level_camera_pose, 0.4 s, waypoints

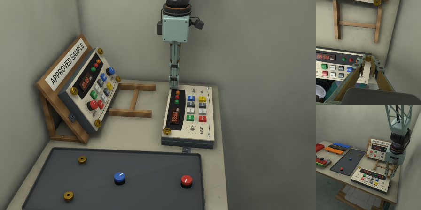R 60 539 973, 0 100 0, 12 0 99, 22. Base. Camera 604, 0 56 83, 100 0 0
R515635493500600500512500599022 B500500500

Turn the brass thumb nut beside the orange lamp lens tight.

R515635493500600500554500584011
